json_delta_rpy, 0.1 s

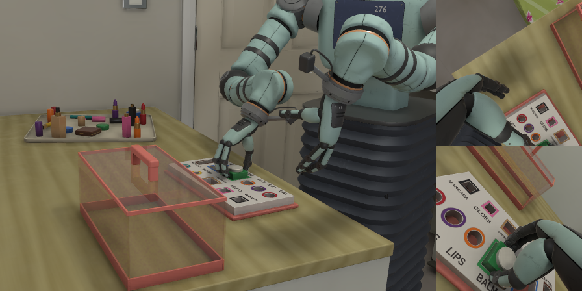R 525 -65 836, 0 0 -100, 95 -32 -1, 36, tips 13 13 104, 20 62 105, 5 62 105. L 633 146 966, -8 -87 -48, -4 -48 87, 81, tips 13 10 103, 18 -89 104, 3 -90 105. Base. Camera 1371 611 1195, -73 -63 -27, -66 75 4

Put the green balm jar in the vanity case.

{"right": {"grip": 0.46, "thumb": {"thumb_x": 0.0, "thumb_y": -2.4, "thumb_z": 0.1}, "middle": {"middle_x": 0.0, "middle_y": 1.0, "middle_z": -1.0}}}
